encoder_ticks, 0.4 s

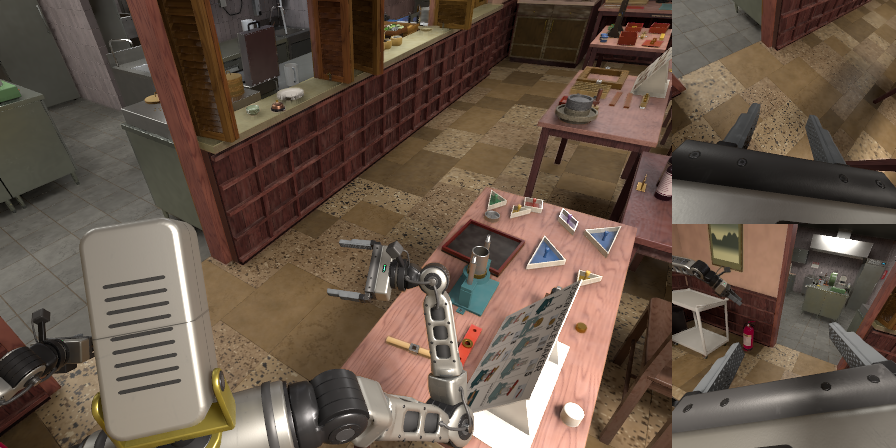R joints -2 46 47 120 -57 78 -58, 351 -311 400, 54 84 -7, 79 -47 40, 110. L joints 53 87 -54 133 -124 48 43, 456 286 255, 76 -20 -62, -25 -97 0, 60. Torso joints 435. Base. Camera -283 -168 1009, 78 -18 -60, -26 -96 -6
2029,2577,2587,3418,1404,2932,1391,110,2655,3041,1439,3564,640,2596,2539,60,435,0,0,2048

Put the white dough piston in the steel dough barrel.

2029,2577,2588,3418,1405,2932,1391,110,2655,3041,1439,3565,639,2597,2540,60,435,9,-1,1882
